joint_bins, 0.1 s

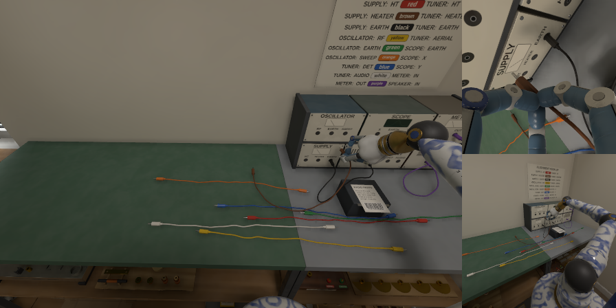R joints 84 68 99 87 123 -59 0, 601 -242 155, 62 24 -75, -77 2 -63, 0, tips 0 -8 131, 8 2 135, -8 2 135. Torso joints 385. Base. Head 1 39. Camera 26 152 621, 78 2 -63, 2 -100 0

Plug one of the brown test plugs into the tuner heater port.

124 132 126 111 129 123 119 22 128 128 128 128 128 128 128 128 128 128 128 128 128 128 128
